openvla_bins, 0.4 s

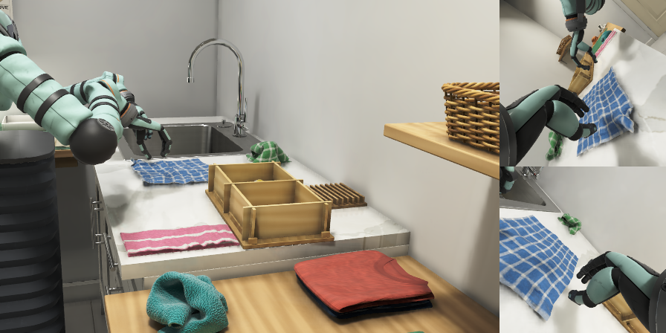R -246 -33 1412, 14 93 33, 93 -24 27, 24, tips 13 21 104, 18 58 105, 3 58 105. L -317 -89 1603, 32 93 15, -64 9 77, 22, tips 13 -22 104, 18 -57 105, 4 -57 105. Base. Camera 443, 3 -96 -27

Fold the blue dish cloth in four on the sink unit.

134 123 130 126 127 133 75 128 128 128 128 128 128 128 128 128 134 124 129 123 81 126 72 128 128 128 128 128 128 128 128 128 128 128 128
